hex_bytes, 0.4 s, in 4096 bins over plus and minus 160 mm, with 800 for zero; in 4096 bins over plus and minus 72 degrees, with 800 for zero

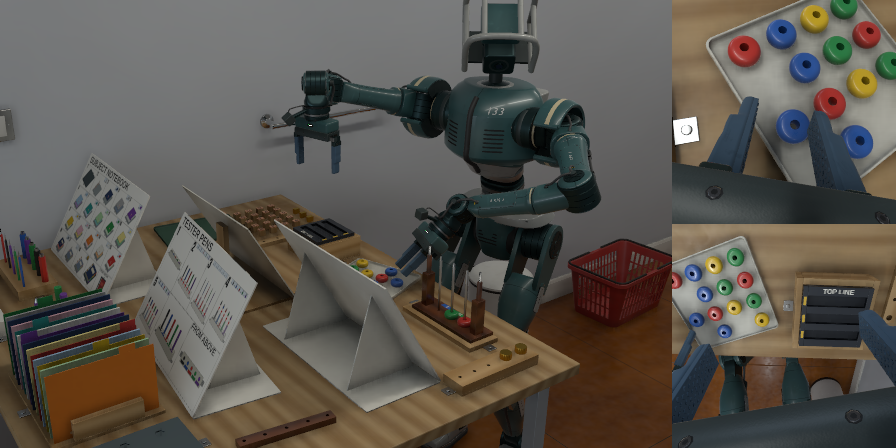R -51 688 2059, 1 100 0, -76 0 65, 110. L 167 931 1953, -69 71 -15, -21 0 98, 40. Base. Camera 994, 0 38 92, 100 1 0

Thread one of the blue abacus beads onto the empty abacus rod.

8008008008008008000008158998A37E0807818A35800800800
